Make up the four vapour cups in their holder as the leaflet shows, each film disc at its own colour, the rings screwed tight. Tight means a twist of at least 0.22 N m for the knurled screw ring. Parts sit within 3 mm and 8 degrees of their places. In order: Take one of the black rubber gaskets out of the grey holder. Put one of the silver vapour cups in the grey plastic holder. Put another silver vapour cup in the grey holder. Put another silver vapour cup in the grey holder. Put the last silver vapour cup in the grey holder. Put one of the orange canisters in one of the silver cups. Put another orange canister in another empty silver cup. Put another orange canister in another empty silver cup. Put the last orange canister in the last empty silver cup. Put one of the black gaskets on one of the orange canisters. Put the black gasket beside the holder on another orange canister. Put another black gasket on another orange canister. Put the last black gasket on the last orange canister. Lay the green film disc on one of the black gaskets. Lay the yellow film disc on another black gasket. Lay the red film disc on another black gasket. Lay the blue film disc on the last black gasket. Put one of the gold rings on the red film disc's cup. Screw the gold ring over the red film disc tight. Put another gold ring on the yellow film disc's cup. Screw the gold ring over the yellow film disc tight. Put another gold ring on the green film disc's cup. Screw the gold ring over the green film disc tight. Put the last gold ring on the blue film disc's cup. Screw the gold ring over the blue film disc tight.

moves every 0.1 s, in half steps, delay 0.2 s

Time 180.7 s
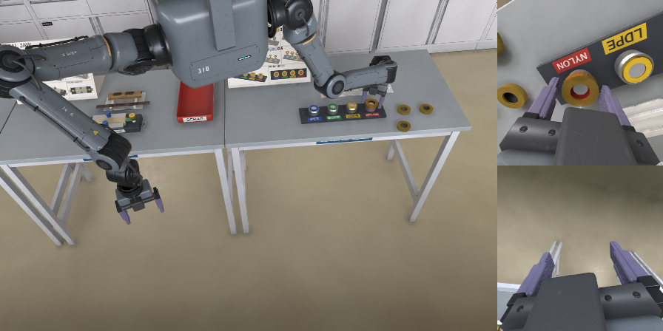C550 R408749413500600500407500464094e360625432 L628806588499600500414500552067e566732538

hold
hold
L502500499500508500500
L502500499500546500500
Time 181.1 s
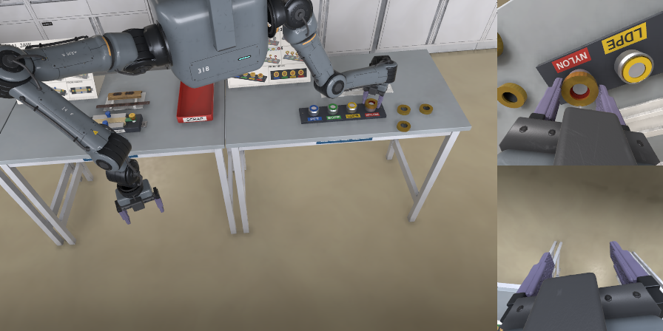C550 R408749413500600500407500464094e360625432 L628806588499600500414500552057e566732538

L502500499499586498500
L500500500499604498500
L502500499500606500500
L502500499500606500500
